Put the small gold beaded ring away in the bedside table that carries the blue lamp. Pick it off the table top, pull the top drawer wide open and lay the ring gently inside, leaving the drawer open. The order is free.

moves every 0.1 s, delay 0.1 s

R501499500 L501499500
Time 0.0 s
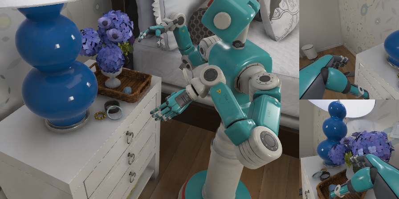C537 R499617496471562427406467509063t510492581i514569582m503570583r492570580l481569568e550649521 L506620398439566545556495583064t510508581i514431582m503430583r492430580l481431568e562620357

Lm500501500
Li499500500m500513499r500507501l500501501
Li497500500m500529490r500528496l501516505
Li497500500m501536475r501542478l504536497
Li497500500m501526472r502533465l505540478
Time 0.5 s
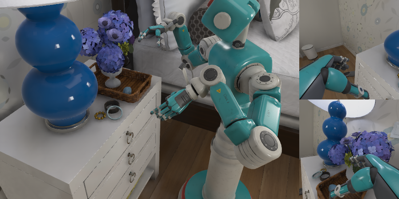C537 R499617496471562427406467509063t510492581i514569582m503570583r492570580l481569568e550649521 L506620398440566545556495583056t510508581i512431582m503453577r492450579l482442572e562620357

Lm501511480r501514472l503525470
Lr500502487l501506476
Lm500501496r500500497l500500491
Lt500499500i500501500m500500497r500500496l500499496
L500505502503499499500t500486501i500512501
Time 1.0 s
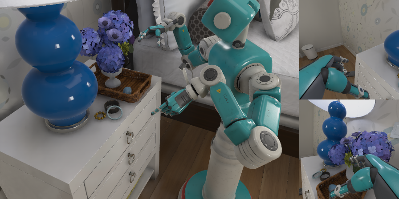C537 R499617496471562427406467509063t510492581i514569582m503570583r492570580l481569568e550649521 L506620398440566545556495583047t510508581i510431582m504471552r493474547l486475541e562620357

L498513506508499497500t500486501i500514501
L495521509512498495500t500487500i500513500
L494527512514497494500t500491500i500511500
L493530514516497493500t500492500i500505500
L493532515517497492500t500497500i500503500
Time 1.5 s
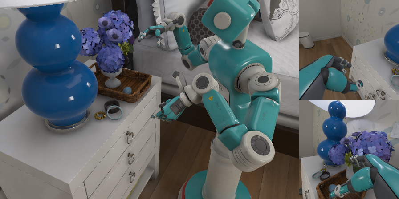C537 R499617496471562427406467509063t510492581i514569582m503570583r492570580l481569568e550649521 L504630403443561555552475582021t510490582i510449583m504471549r493474543l486474539e560625359

L493533515517497492500t501490498i502514497m500500499l500500499
L493534515517497493500t500498500i500502500l501500500
L493535515517497493500t501483495i502516495l500500499
L493535515517497492500t499503501i499495501m500500501l500500501e500519510
L493534515517497492500e500517510
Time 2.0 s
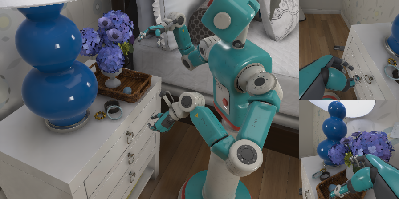C537 R499617496471562427406467509063t510492581i514569582m503570583r492570580l481569568e550649521 L499648411448550569541444571001t511478580i511462581m504471548r493474543l486474539e559637364

L493534515517497493500
L493533515517497493500l501500500
L492532515517497492500t500501500
L492532515517497492500
L493531514517497493500
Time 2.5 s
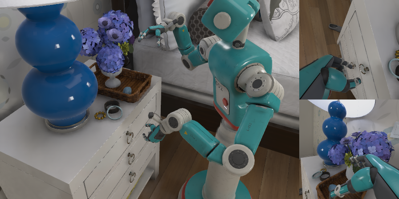C537 R499617496471562427406467509063t510492581i514569582m503570583r492570580l481569568e550649521 L495666420450533580528419551014t510486582i510453583m504471549r493474543l486474540e560647370

L493529514517497493500
L492528514517497492500
L492526514517497492500
L492523514516497492500
L492520513516497493500
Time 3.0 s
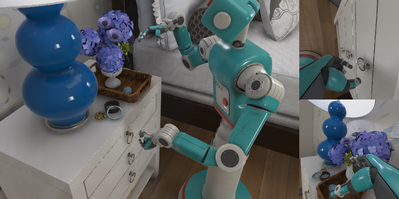C537 R499617496471562427406467509063t510492581i514569582m503570583r492570580l481569568e550649521 L491680427449516584514405527014t510486582i510453583m504471549r493474543l486474540e559654379

L493518512515497494500
L494514510513497494500
L495510508510498495500
L497505505507499497500
hold
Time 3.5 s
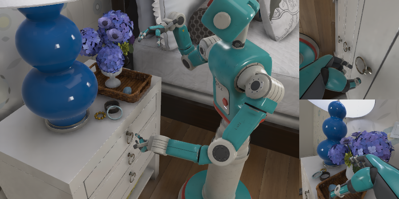C537 R499617496471562427406467509063t510492581i514569582m503570583r492570580l481569568e550649521 L486689434446501584501400501014t510486582i510453583m504471549r493474543l486474540e555657388

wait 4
L502499500
hold
L502499499
Le498497497
hold
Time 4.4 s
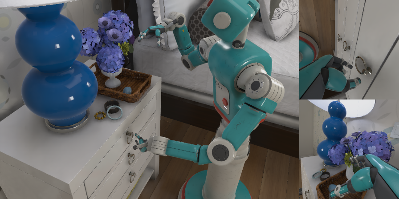C537 R499617496471562427406467509063t510492581i514569582m503570583r492570580l481569568e550649521 L486689434445500584500400500014t510486582i510453583m504471549r493474543l486474540e555658389

L499498501
L493498507
L488498512
L487498512
L490498509
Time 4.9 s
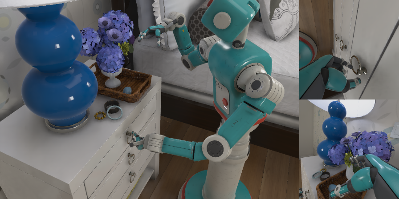C537 R499617496471562427406467509063t510492581i514569582m503570583r492570580l481569568e550649521 L483689437445500584500400500014t510486582i510453583m504471549r493474543l486474540e551656391

L493498507
L495498506
hold
hold
Lt501498500i500501500
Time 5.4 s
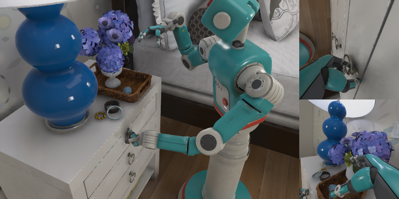C537 R499617496471562427406467509063t510492581i514569582m503570583r492570580l481569568e550649521 L479688441445500584500400500014t510486582i510453583m504471549r493474543l486474540e547654396

Lt501494500i500505500
Lt500494500
Lt500494500i500505500
Lt500495500i500505500
Lt500494500i500505500
Lt500494500i501506500
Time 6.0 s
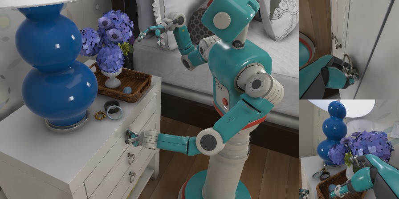C537 R499617496471562427406467509063t510492581i514569582m503570583r492570580l481569568e550649521 L479688441445500584500400500004t510478582i510458583m504471549r493474543l486474540e547655396

Lt500497499i501504499
Lt502480490i504521489m500500498r500500499l500500499
Lt506467476i508533475r500500498l500500498
Lt508463467i510536465m500500498
Lt507464469m500500498r500500498l501500498
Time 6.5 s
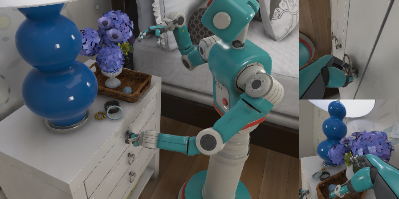C537 R499617496471562427406467509063t510492581i514569582m503570583r492570580l481569568e550649521 L479688441446500584500400500000t510475582i510461583m504471548r493474543l486474539e547654396

Lr500500498
Lt506467472i511537465m500500498l500500498
Lt505468473m500500498r500500498
hold
L505501494
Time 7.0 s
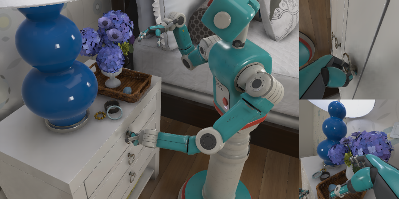C537 R499617497471562427406467509063t510492581i514569582m503570583r492570580l481569568e550649521 L479688442446500584500400500000t512471581i510460582m504471545r493474539l486474536e547654397

L511501491t504468473m500500498r500499499l500499499
L518502488
L524502485
L528501482i510537465m500500498r500499499l500499499
L532501481
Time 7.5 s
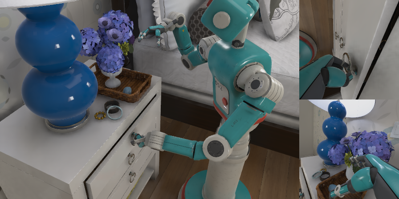C537 R499617496471562427406467509063t510492581i514569582m503570583r492570580l481569568e550649521 L485688438446499584501400500000t512471580i510459582m504471543r493473538l485473535e552657391

L535502479
L538502478
L539502477
L540502477
L540502477
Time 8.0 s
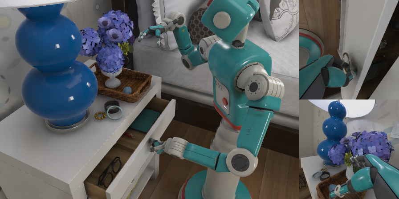C537 R499617496471562427406467509063t510492581i514569582m503570583r492570580l481569568e550649521 L501688430446499584500400500000t512471580i510459582m504471541r493472537l485472534e568659379

L540502476t503469474i510538464r500499500e532486476
L540502477
L539502477t505468470i510537467
L537502478
L533502480
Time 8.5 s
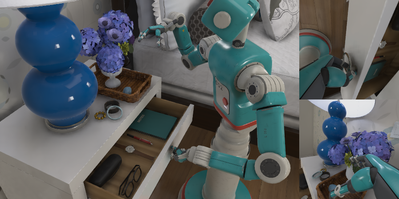C537 R499617496471562427406467509063t510492581i514569582m503570583r492570580l481569568e550649521 L522688420446499584500400500000t512471580i510459582m504471541r494471537l485472534e584652367

L529502482
L525502484
L521502486
L517502488
L512502490499499500500
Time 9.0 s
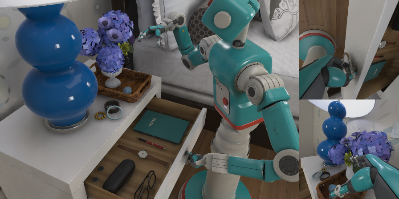C537 R499617496471562427406467509063t510492581i514569582m503570583r492570580l481569568e550648521 L533688414446499584500400500000t512471580i510459582m504471541r494471537l485472534e593643362

L507502493
hold
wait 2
Rm500499500
Ri499500500m500487499r500493501l500499501
Ri497500500m500471490r500472496l501484505
